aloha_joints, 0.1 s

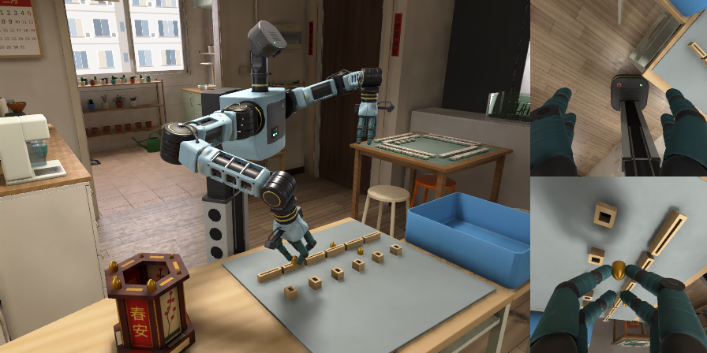R joints 91 105 -106 102 -71 71 8, 346 -474 101, 12 35 -93, -95 30 -1, 14, tips 19 -15 131, 19 15 131, -19 10 129, -19 -11 129. L joints 109 41 -90 107 -73 97 -23, 429 130 291, 0 0 -100, 0 -100 0, 112, tips 19 66 131, 19 -66 131, -19 -66 131, -19 66 131. Torso joints 754. Base. Camera 606 -1351 620, -35 88 -32, 93 37 -1
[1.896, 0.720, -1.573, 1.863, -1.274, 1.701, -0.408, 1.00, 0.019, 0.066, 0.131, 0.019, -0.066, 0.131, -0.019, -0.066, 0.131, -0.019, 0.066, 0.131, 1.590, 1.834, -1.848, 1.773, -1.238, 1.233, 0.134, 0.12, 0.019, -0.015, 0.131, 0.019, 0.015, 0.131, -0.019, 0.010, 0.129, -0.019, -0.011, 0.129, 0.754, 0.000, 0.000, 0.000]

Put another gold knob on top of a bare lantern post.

[1.895, 0.719, -1.574, 1.860, -1.275, 1.701, -0.410, 1.00, 0.019, 0.066, 0.131, 0.019, -0.066, 0.131, -0.019, -0.066, 0.131, -0.019, 0.066, 0.131, 1.592, 1.973, -1.759, 1.691, -1.214, 1.332, 0.150, 0.00, 0.019, -0.010, 0.129, 0.019, 0.007, 0.128, -0.019, 0.006, 0.128, -0.019, -0.007, 0.128, 0.754, 0.000, 0.000, 0.000]
